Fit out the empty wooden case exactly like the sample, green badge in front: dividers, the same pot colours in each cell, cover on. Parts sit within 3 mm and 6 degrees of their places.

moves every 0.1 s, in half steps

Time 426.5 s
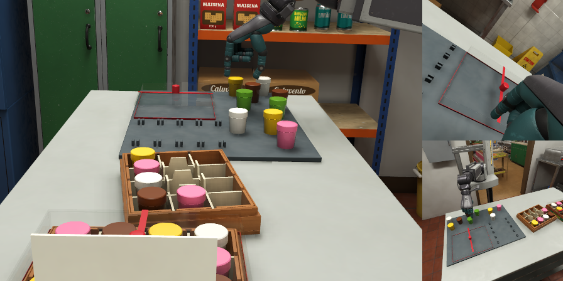C520 R517563555500600499401500515030t515514622i515581623m506536587r492531578l482532570e568517544

R539506614502492499500
R535512600502494499500
R528518584502496499500
R518522555
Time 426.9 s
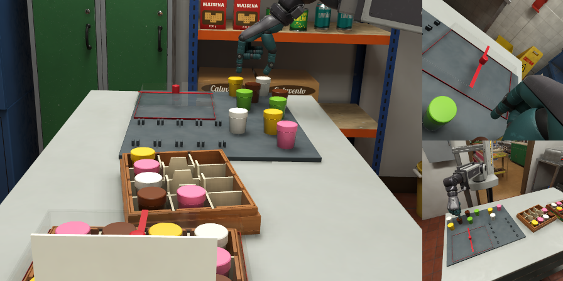C520 R524566575500600500401500510030t515514622i515581623m506536587r492531578l482532570e573519563

R509524531
R504516514
hold
hold
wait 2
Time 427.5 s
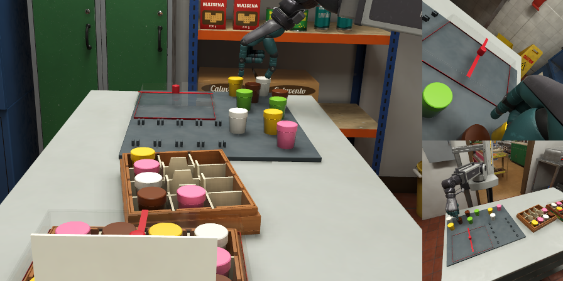C520 R525569578500600500401500511030t515514622i515581623m506536587r492531578l482532570e575521566

R497508499
R496518500t500501500i500498500
R496526500t500505500i500495500
R498528501t500508500i500492500
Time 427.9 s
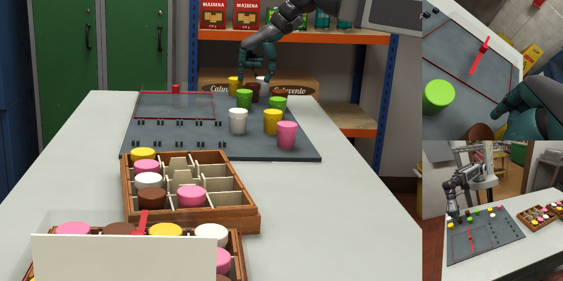C520 R525572578500600500401500511028t515515622i515580623m506536587r492531578l482532570e574524566

R500522500t500510500i500490500
R498514501i500495500
R497508499t500497500i500497500
Rt501501499i501491499m500499499r500500499l501500499
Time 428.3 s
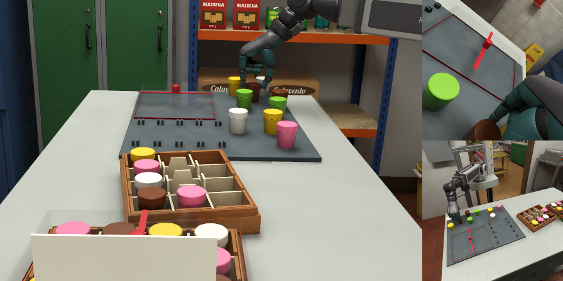C520 R525576578500600500401500511019t515521622i515573623m506536587r492531578l482532570e574527566

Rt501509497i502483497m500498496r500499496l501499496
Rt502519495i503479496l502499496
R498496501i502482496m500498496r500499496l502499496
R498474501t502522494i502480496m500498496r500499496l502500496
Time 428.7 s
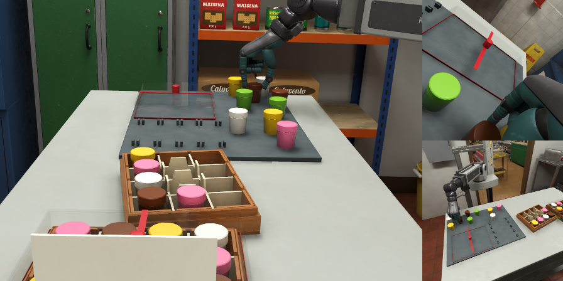C520 R525576578500600500401500511017t515520622i516569623m506534583r492530575l483531566e574527566

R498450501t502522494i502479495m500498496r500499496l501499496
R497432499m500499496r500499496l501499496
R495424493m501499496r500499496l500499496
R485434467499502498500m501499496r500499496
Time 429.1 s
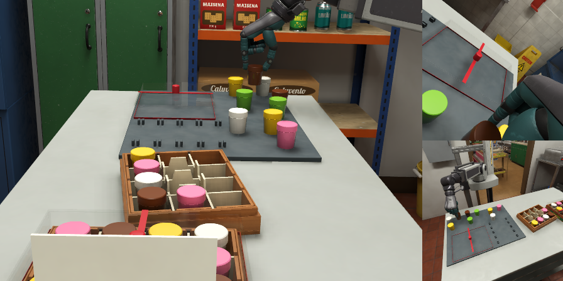C520 R525562577500600500401500511016t515520622i515569623m507533578r492529570l484530561e574516565

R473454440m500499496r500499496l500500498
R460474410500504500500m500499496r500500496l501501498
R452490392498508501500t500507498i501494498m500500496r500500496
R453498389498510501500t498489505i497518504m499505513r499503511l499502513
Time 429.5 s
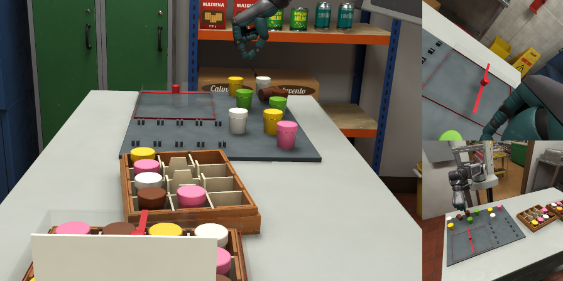C520 R518555560500600500401500515000t517539617i518550619m507532573r492528566l484531557e568510550

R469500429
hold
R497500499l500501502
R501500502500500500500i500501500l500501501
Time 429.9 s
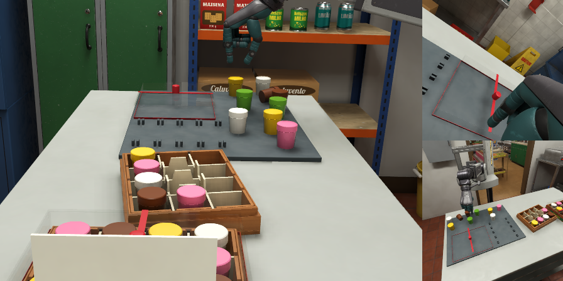C520 R514555551500600500401500517009t515528622i515568623m506536587r491531579l482532570e565510542

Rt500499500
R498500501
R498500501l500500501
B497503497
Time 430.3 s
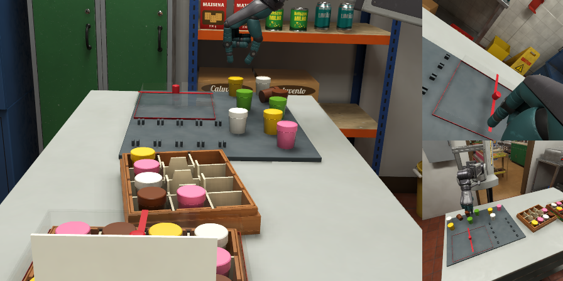C520 R514555551500600500402500517010t515527622i515568623m506537587r491531579l482532570e565510542

B489511489
B481521479
B474530472
R502498495 B470535467
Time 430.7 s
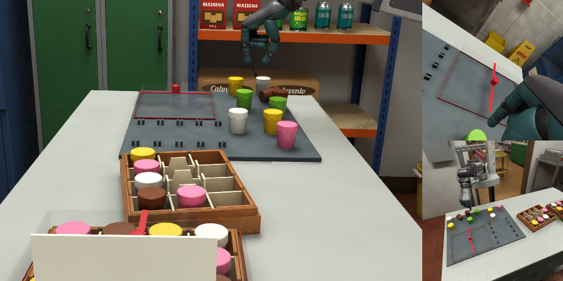C520 R526555552500600500403500524010t515527622i515568623m506537587r491531579l482532570e575510540

B468536464
B469534466
B473529471
B481522479
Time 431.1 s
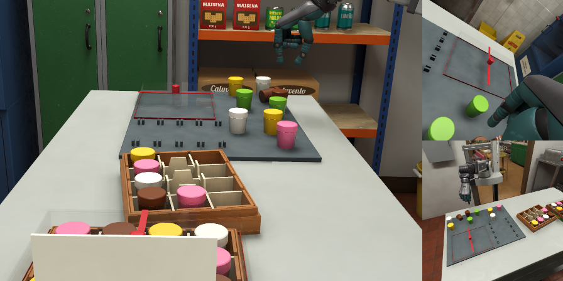C520 R544555552500600500406500533010t515527622i515568623m506537587r491531579l482532570e592510536

B490512489
hold
hold
hold
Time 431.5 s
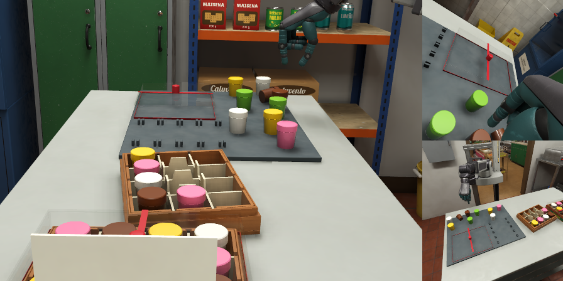C520 R545555552500600500406500534010t515527622i515568623m506537587r491531579l482532570e594510535

hold
hold
hold
R497502503t500499500i500501500
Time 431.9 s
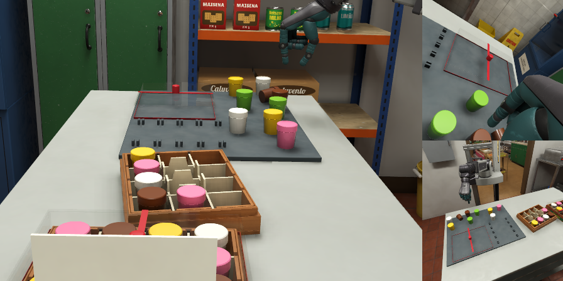C520 R546555552500600500406500534010t515527622i515568623m506537587r491531579l482532570e595510535

R496506515495506502500t500495500i500505500
R495510528489514505500t500492500i500508500
R495514537482522508500t500490500i500510500
R494518542476528510500t501490500i500510500
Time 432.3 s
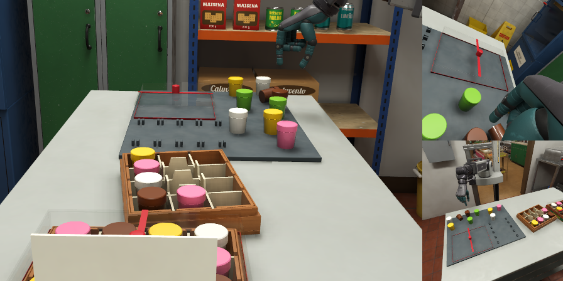C520 R545557558495599490411500545023t515518622i515577623m506537587r491531579l482532570e595512540

R494518542475532513500
R496516541475534518500t500496500
R497516538476534519500
R496516537478534520500
